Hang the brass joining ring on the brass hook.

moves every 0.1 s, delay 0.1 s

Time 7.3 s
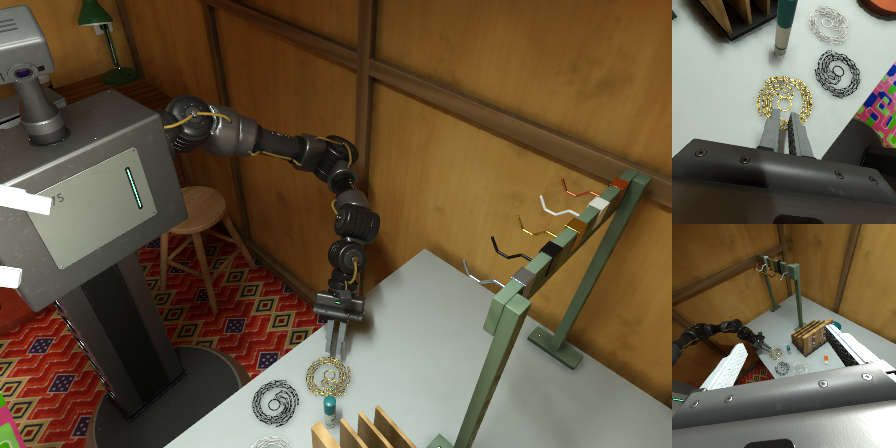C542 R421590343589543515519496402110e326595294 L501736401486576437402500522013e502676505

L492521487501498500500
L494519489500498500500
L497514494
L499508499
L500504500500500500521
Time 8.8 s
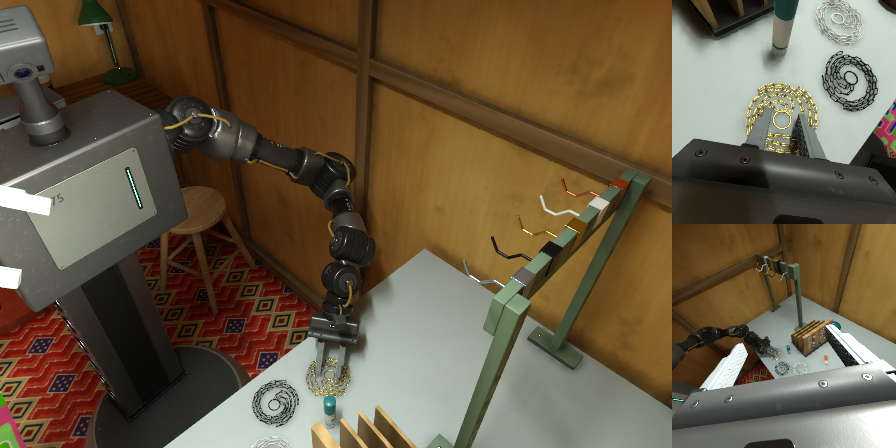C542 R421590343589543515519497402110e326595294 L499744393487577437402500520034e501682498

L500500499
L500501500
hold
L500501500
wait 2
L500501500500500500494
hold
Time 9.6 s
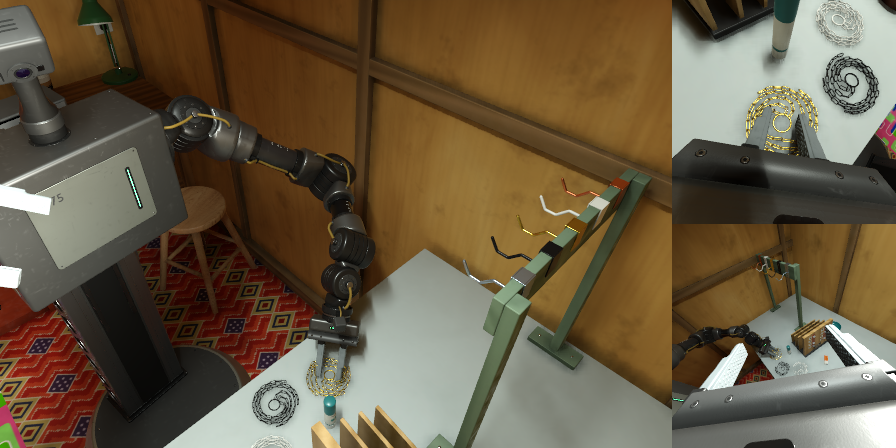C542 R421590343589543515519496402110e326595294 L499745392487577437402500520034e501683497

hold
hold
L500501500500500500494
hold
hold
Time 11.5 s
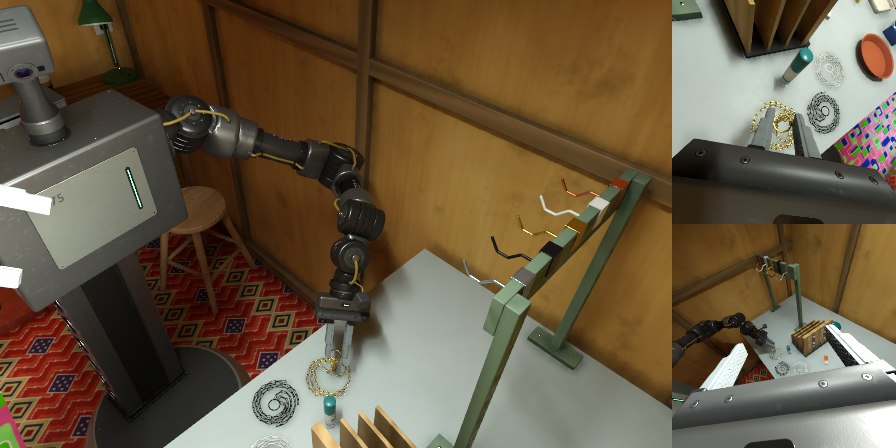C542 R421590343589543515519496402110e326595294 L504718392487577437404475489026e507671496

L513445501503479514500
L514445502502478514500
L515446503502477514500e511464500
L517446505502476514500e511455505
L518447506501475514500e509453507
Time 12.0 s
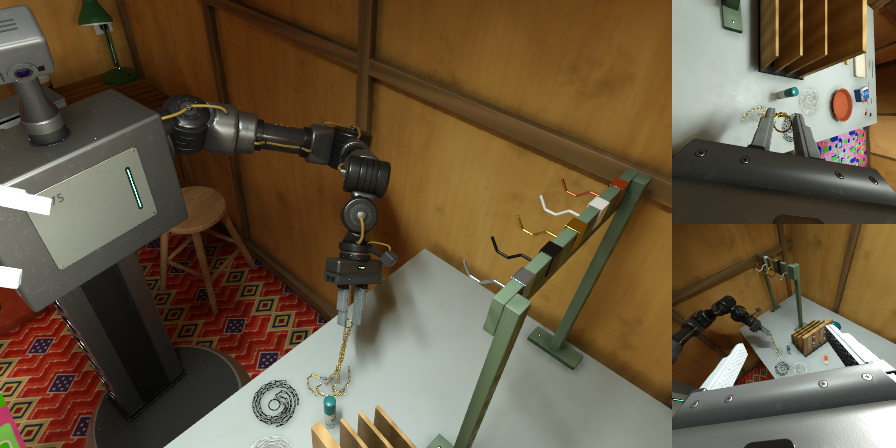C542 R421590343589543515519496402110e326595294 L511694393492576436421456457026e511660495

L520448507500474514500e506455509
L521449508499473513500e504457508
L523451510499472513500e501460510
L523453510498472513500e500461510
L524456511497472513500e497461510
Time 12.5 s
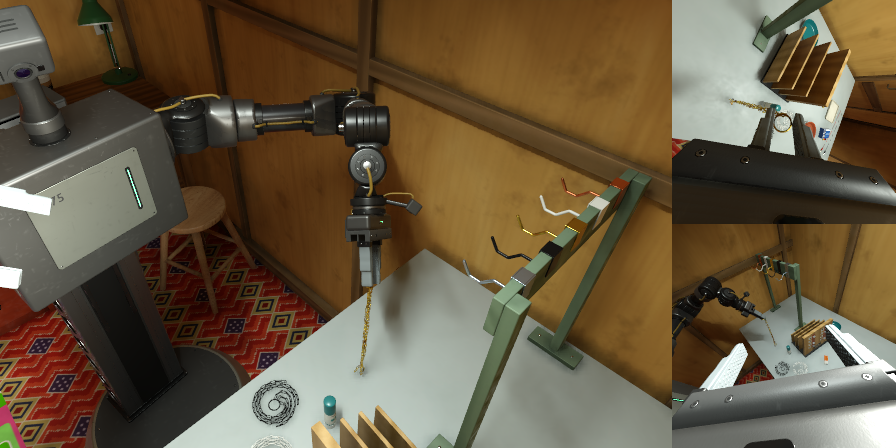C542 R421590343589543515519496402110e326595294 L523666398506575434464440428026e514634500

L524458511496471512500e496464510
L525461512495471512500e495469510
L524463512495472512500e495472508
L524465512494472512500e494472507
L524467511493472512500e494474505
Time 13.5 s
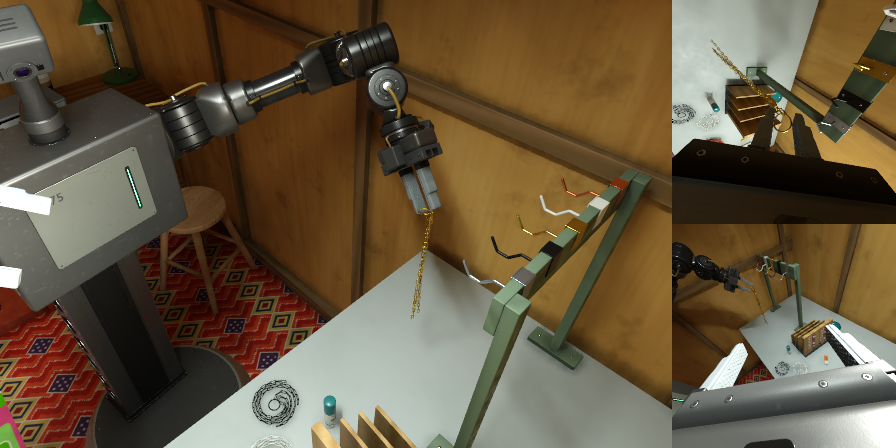C542 R421590343589543515519496402110e326595294 L547633409536570439558432456026e508606506

L524479506491473513500e494478494
L525481505491474514500e496481490
L525485502491474514500e497483486
L526489500491474514500e497483483
L526493497491474515500e496481478
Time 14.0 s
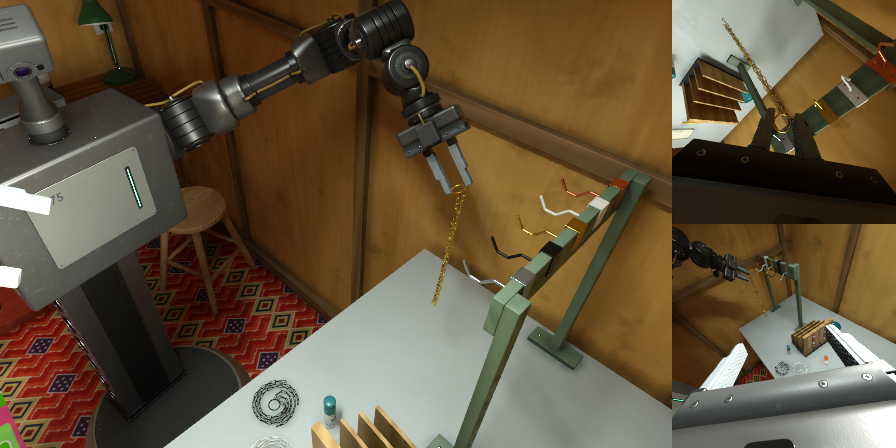C542 R421590343589543515519496402110e326595294 L559624411545571447584446499026e506596500

L526497494492475515500e497482471
L525502490494475515500e498485463
L522506488496477514500e498487460
L519509487497481512500e498490461
L513507490498486508500
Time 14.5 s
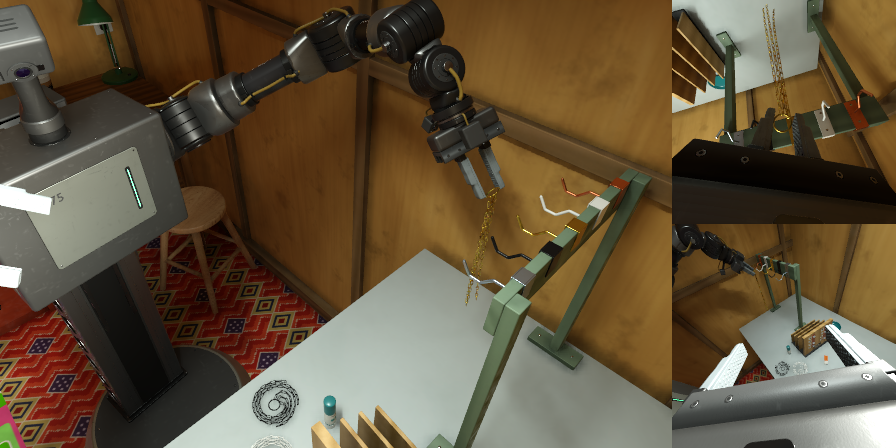C542 R421590343589543515519496402110e326595294 L571626407546578458587470539026e505589483

L508505493499491505500
L503502497499495502500
L501501499
hold
hold
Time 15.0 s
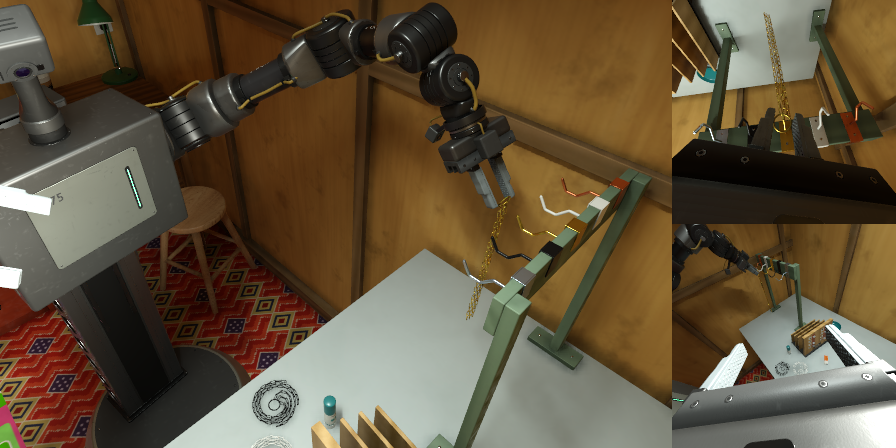C542 R421590343589543515519496402110e326595294 L573627405546580461585475547026e505589477

hold
hold
hold
hold
hold
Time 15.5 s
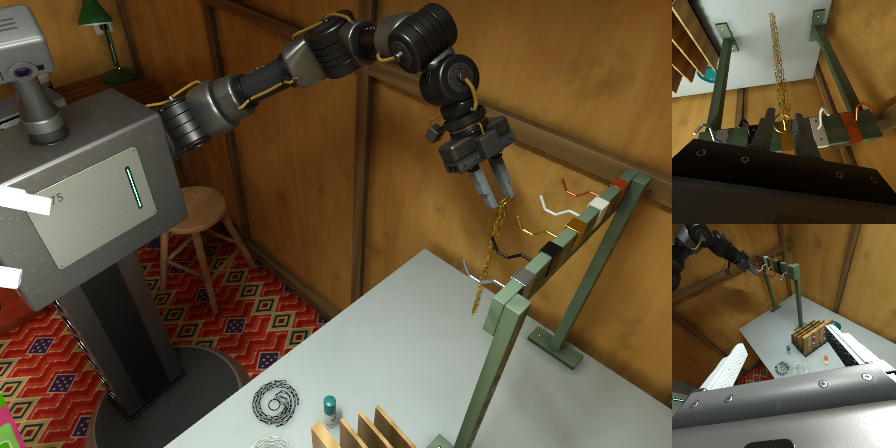C542 R421590343589543515519496402110e326595294 L573627405546580460585475547026e505589477

hold
hold
hold
hold
hold
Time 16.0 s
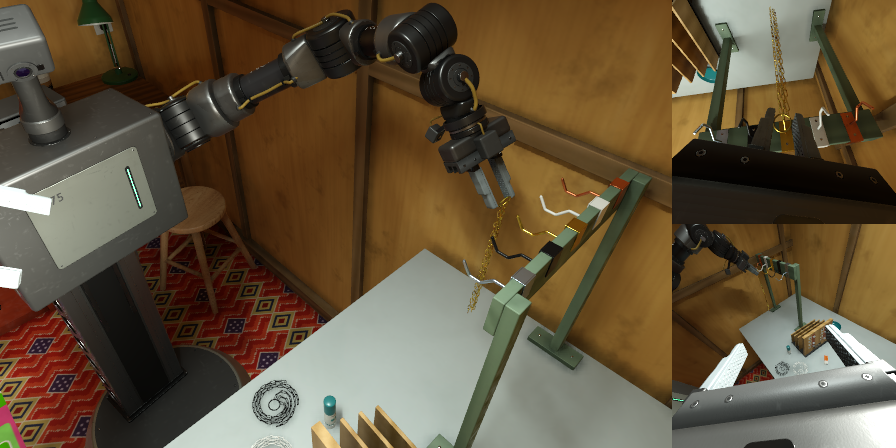C542 R421590343589543515519496402110e326595294 L573627405546580460585475547026e505589477

hold
hold
hold
hold
hold
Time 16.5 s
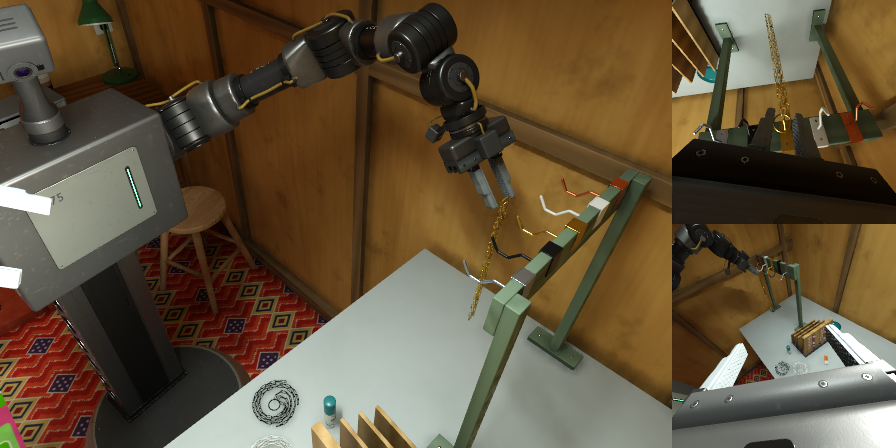C542 R421590343589543515519496402110e326595294 L573627405546580460585475547026e505589477

hold
hold
hold
L503501498
L506502495
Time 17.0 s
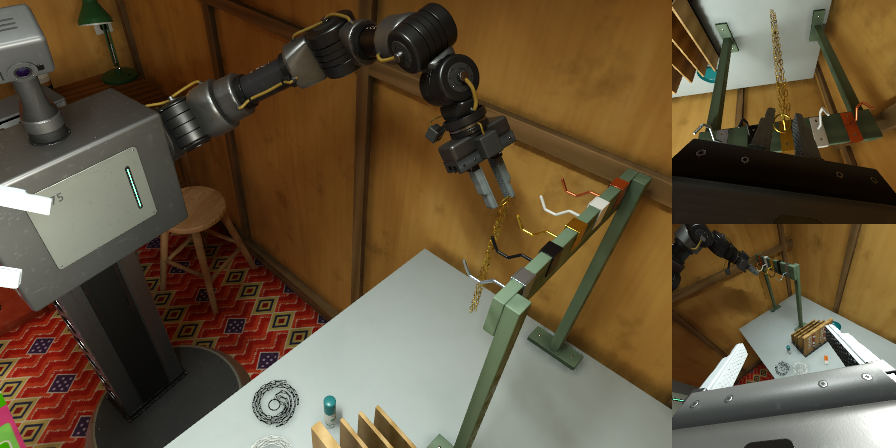C542 R421590343589543515519496402110e326595294 L574627404546580460585475547026e505589477

L508504492
L509505491
L508506491
L507506493
L506506494
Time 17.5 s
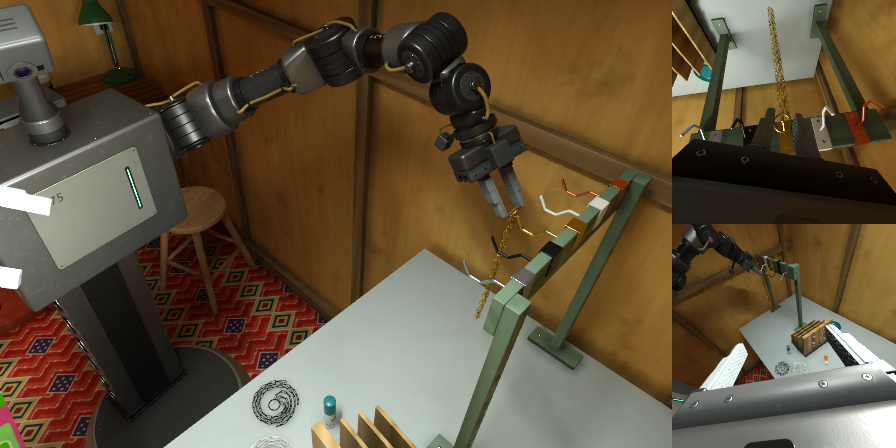C542 R421590343589543515519496402110e326595294 L578630400546580461585475547026e505590470

L506507495
L505508495
L504509495
L505510494
L506511494
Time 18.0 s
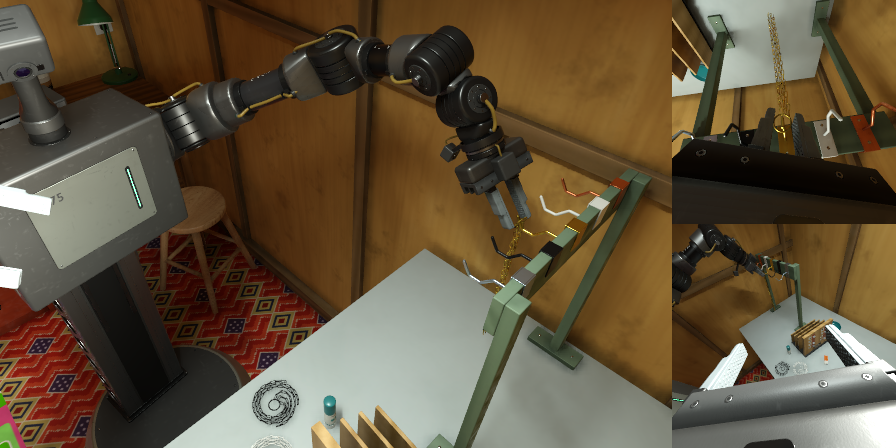C542 R421590343589543515519496402110e326595294 L580634398546580461585475547026e506592467

L506510494
L504508495
L502505497
hold
L500499500
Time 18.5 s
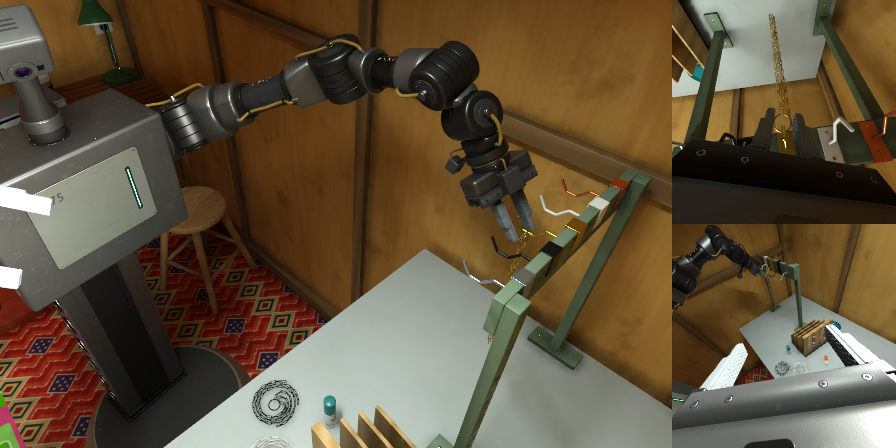C542 R421590343589543515519496402110e326595294 L582638396546580461585475547026e506595464

hold
hold
hold
hold
hold
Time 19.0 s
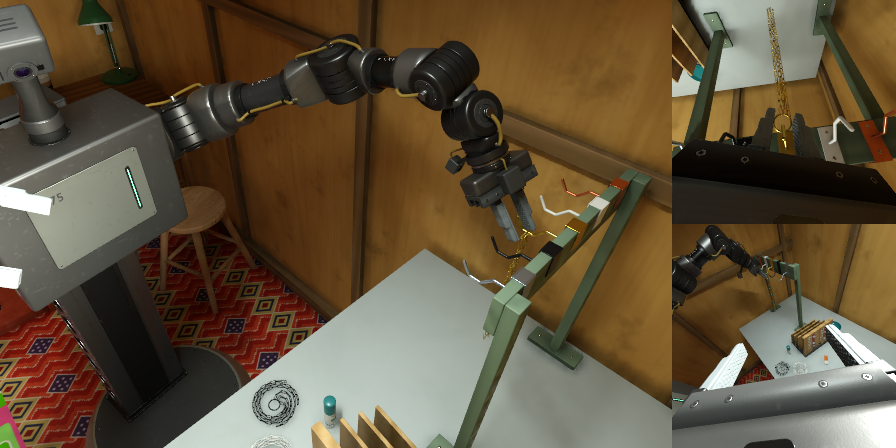C542 R421590343589543515519497402110e326595294 L582638396546580460585475547026e506595464

hold
hold
hold
hold
hold
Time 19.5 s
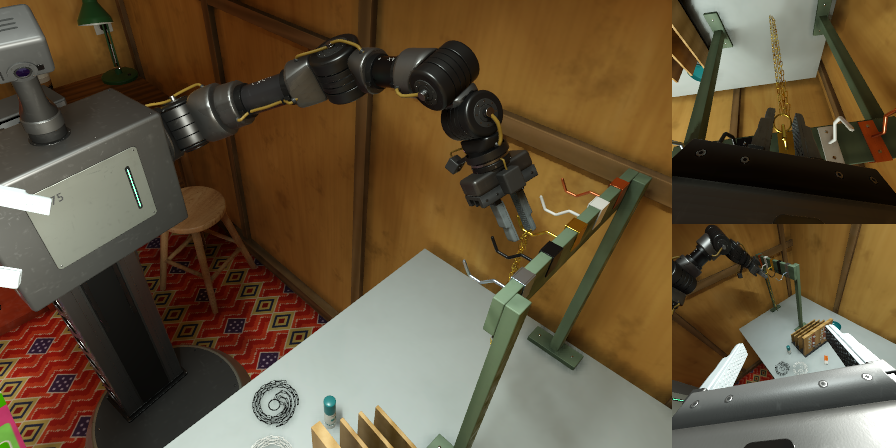C542 R421590343589543515519496402110e326595294 L582638396546580460585475547026e506595464

hold
hold
hold
hold
hold
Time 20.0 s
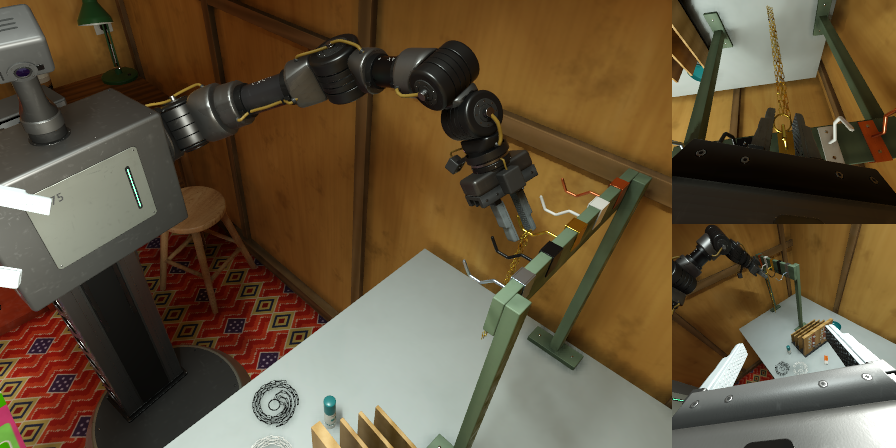C542 R421590343589543515519496402110e326595294 L582638396546580460585475547026e506595464

hold
hold
L500500500500500500520
hold
hold
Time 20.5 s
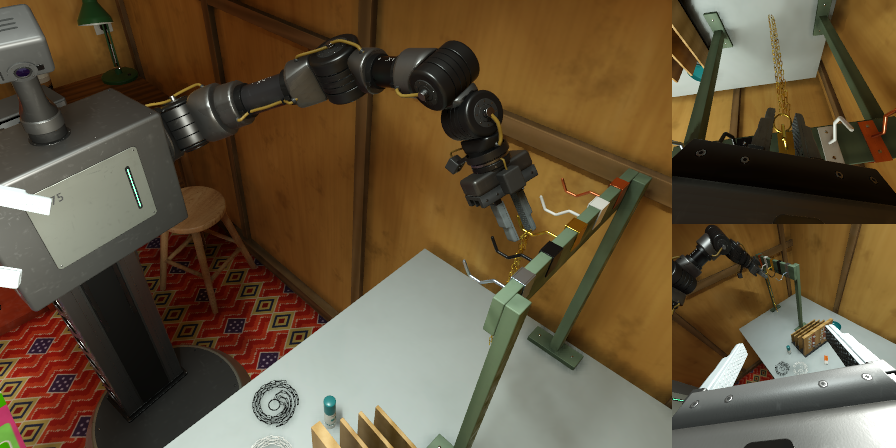C542 R421590343589543515519496402110e326595294 L582638396546580460585475547029e506595464

hold
hold
hold
L499498501
L497494503
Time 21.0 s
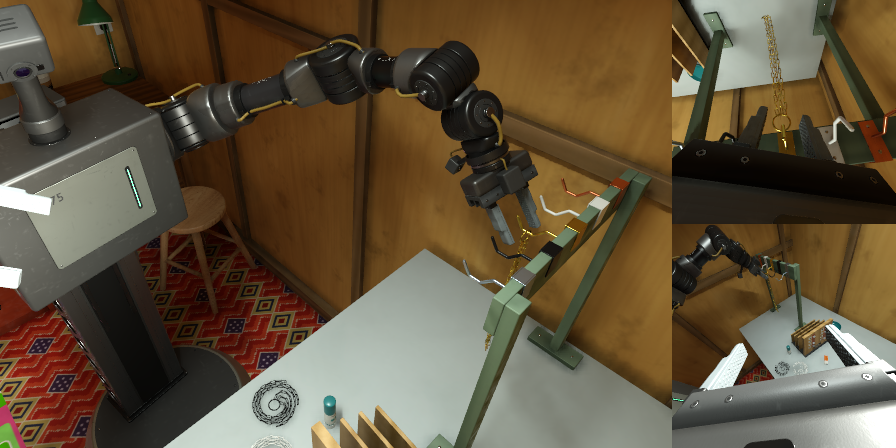C542 R421590343589543515519496402110e326595294 L582637396546580461585475547046e506595464

L493489507
L488484513
L483481521
L479480529
L478483533e496488543
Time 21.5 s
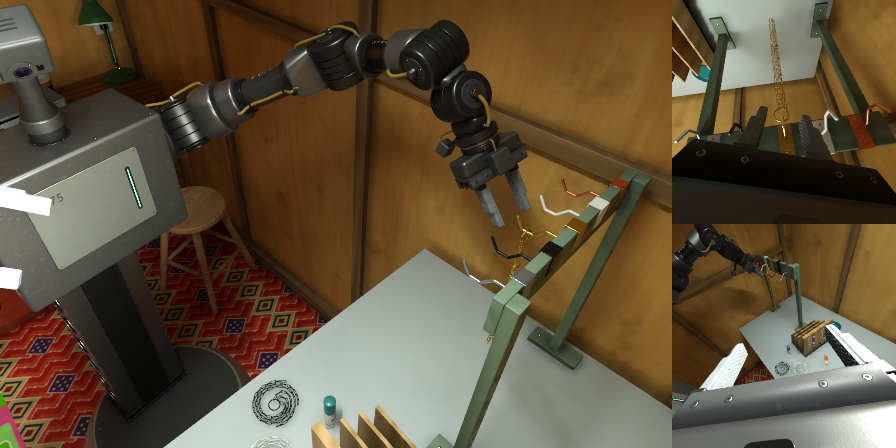C542 R421590343589543515519497402110e326595294 L577631402546580461585474547046e506592471

L479486532e492485540
L482489526e492488532
L487492518e494492522
L492496511e496495513
L497498505
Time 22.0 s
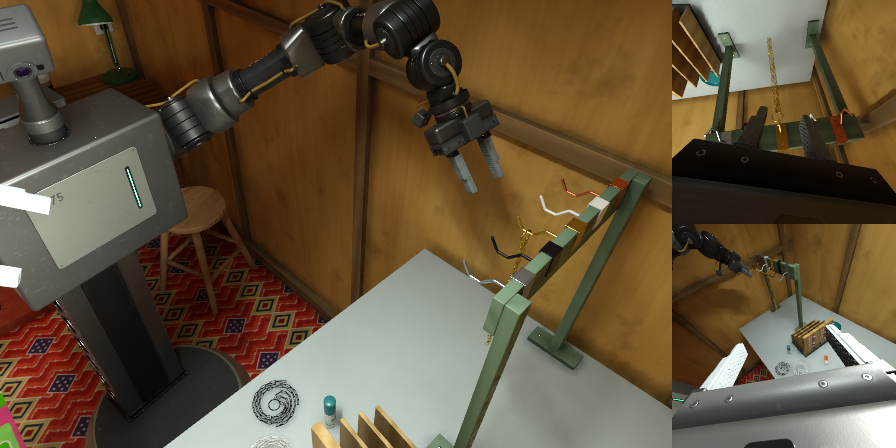C542 R421590343589543515519496402110e326595294 L568625415546579460585474547046e503586490

hold
hold
hold
L499500500
hold
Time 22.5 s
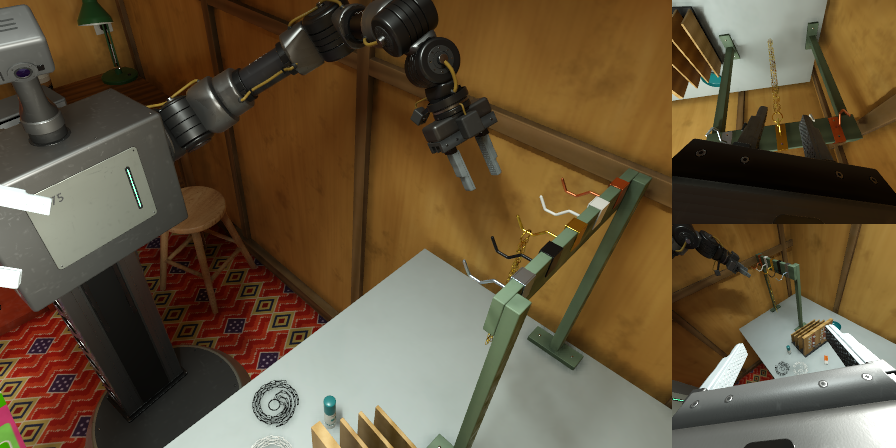C542 R421590343589543515519496402110e326595294 L568624415546580460585475547046e502586491

hold
hold
hold
hold
hold
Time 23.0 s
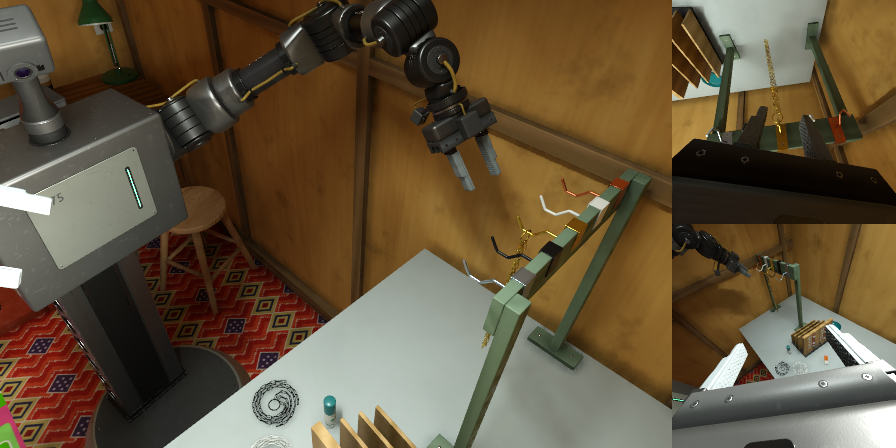C542 R421590343589543515519496402110e326595294 L568625415546580460585475547046e502586491

hold
hold
hold
hold
hold
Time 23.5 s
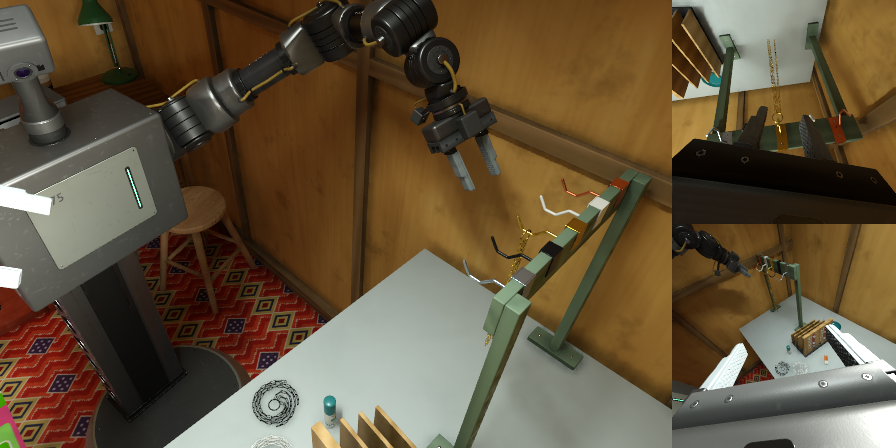C542 R421590343589543515519496402110e326595294 L568625415546580460585475547046e503586491

hold
hold
hold
hold
hold
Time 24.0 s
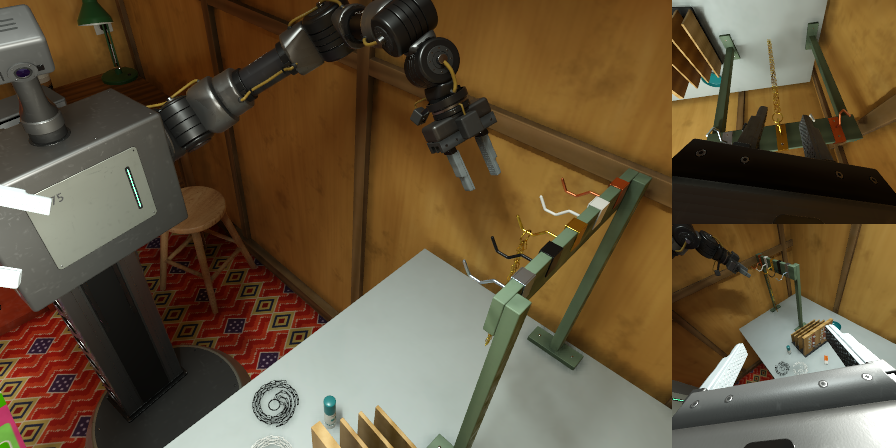C542 R421590343589543515519496402110e326595294 L568625415546580460585475547046e503586491

done
